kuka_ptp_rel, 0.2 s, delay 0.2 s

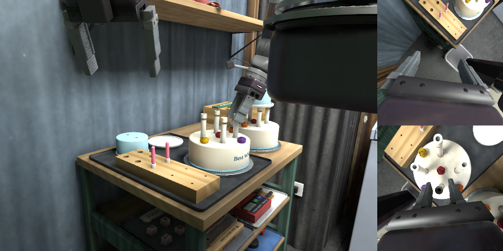R joints 18 17 61 91 -96 -25 -154, 397 -201 156, 25 36 -90, 82 -58 0, 40. L joints 29 7 20 130 -128 -32 -132, 343 236 312, 23 -35 -91, -83 -55 0, 94. Torso joints 903. Base. Camera -9 472 323, 64 -72 -25, -75 -67 2

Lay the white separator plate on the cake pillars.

R: PTP_REL {A1 -0.85, A2 -0.33, A3 -6.06, A4 3.69, A5 -4.87, A6 -0.41, A7 6.30}
L: PTP_REL {A1 -0.08, A2 0.12, A3 -0.04, A4 -0.10, A5 -0.04, A6 0.01, A7 0.12}
